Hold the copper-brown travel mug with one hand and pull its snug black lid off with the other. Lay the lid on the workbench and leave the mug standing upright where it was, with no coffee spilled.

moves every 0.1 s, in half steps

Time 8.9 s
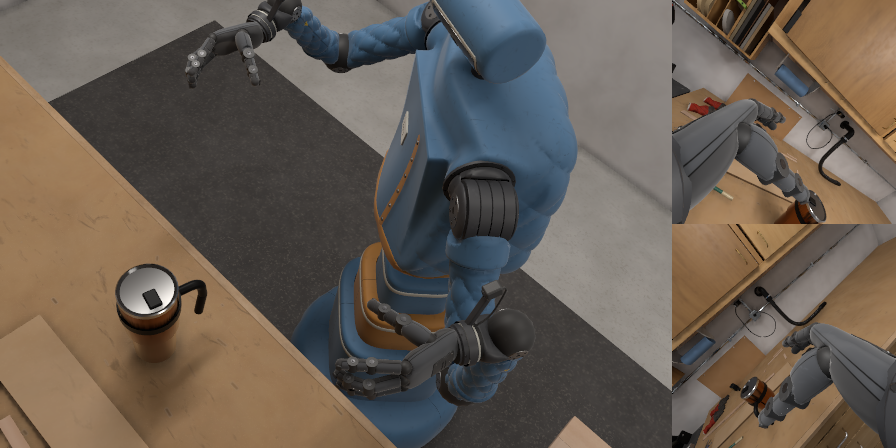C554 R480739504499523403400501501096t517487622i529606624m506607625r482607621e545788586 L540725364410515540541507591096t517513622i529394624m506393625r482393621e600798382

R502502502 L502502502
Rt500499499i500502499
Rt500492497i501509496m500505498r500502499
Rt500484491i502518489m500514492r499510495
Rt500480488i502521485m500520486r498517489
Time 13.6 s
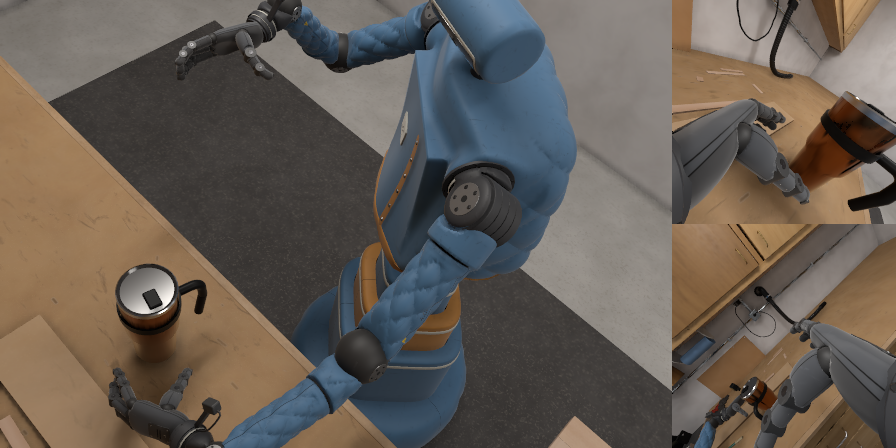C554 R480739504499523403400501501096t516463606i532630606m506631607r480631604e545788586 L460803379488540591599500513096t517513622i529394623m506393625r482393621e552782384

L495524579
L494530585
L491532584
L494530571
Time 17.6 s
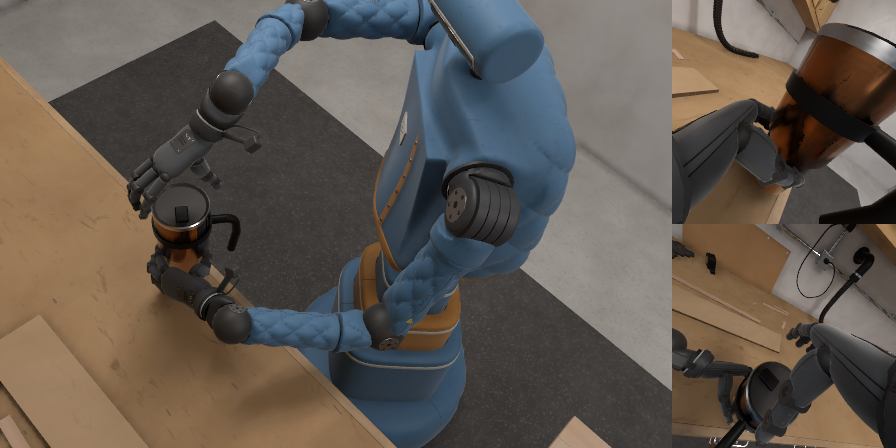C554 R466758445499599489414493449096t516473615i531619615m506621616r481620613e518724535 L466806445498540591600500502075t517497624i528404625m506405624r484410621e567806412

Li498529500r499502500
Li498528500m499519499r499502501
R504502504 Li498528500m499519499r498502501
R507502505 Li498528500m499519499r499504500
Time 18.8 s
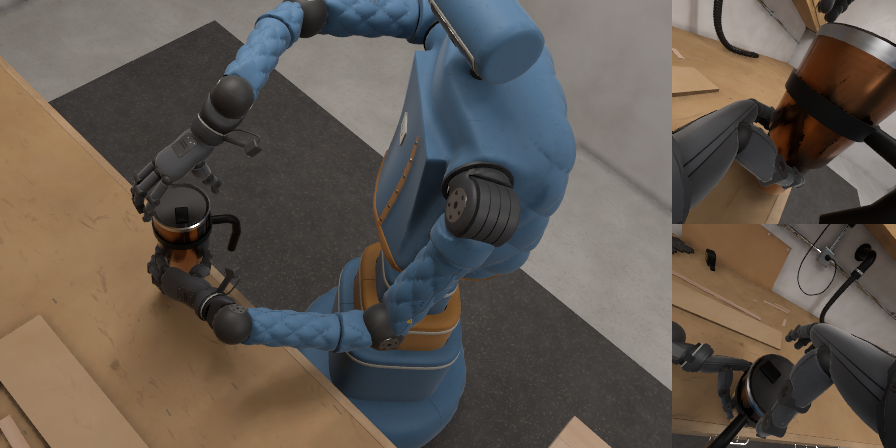C554 R466763447499599489414493449096t517478617i530616618m506617619r481616616e518724538 L467806446498540591600500502075t517497624i528404625m506405625r484410621e567806412

R503534510t500505503i499495503m500496503r500495503 Li499528500r498500500
R503526506t500508504i499490506m500490506r501490505 Li499528500m499519499r498500500
R502518504t500509504i499491505m500489504r501488505 Li499528500m499519499r498501500
Rt500511503i499488504m500488502r501489503 Li499528500m499519499r498504501
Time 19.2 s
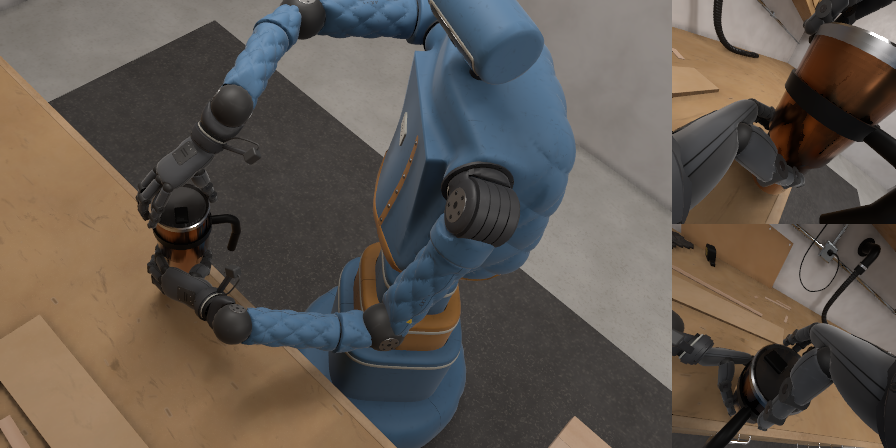C554 R466769448499599489414493449096t517486621i529607623m506608624r482607620e517727539 L467806445498540591600500502075t517496624i528404625m506405625r484410621e567806412

Rt500499500i499491502m500489501r501490501 Li499528500m499520498r498504501
Rt500508503i500498501m500498501r500497500 Li499528500m499520498r498504500
Rt500523505i500493502m500496501 Li499528500m499520498r498506500
Rt500538505i499486503m500493501 Li499528500m499519498r498505500
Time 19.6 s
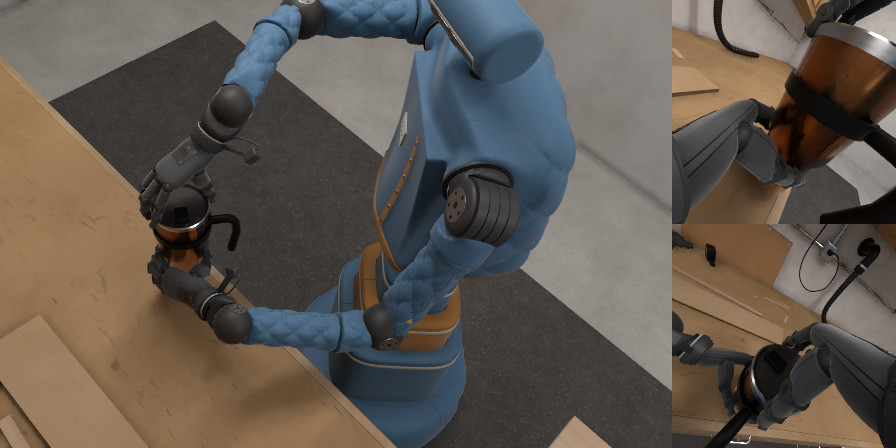C554 R466769448499599489414493449096t517487622i529605624m506605624r483600621e517727539 L467806446498541591600500502075t517496624i528404625m506405625r484410621e567806412

Rt500537504i499482504m500489501 Li499528500m499519499r498501500
Rt501537504i498478505m500484501r500498500 Li499528500m499519499r498501500
Ri498476505m500482501r500496500 L502496502500502502500i499528500m499519499r498502500
Ri498476505r500495501 Lt507446487i499528500m499520498r498504500
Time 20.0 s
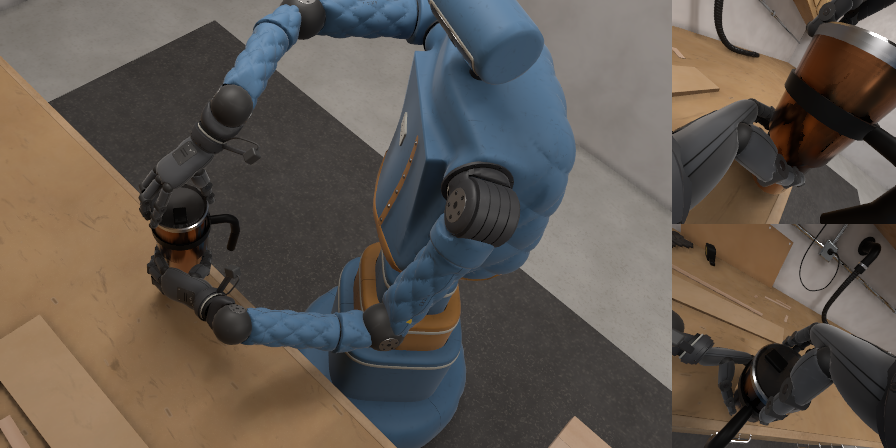C554 R466769448499599489414494449096t517490623i529606624m506606624r483600621e517727539 L466806445498540591600499502075t518496624i528404625m506405625r484410621e567806412

Ri498477505m500483501r500495501 Li499528500m499520498r498504500
L504498502i499528500m499520498r498502500
R504500504 L504500502i499528500m499520498r498501500
R502496504 L502502502i499528500m499520498r498501500
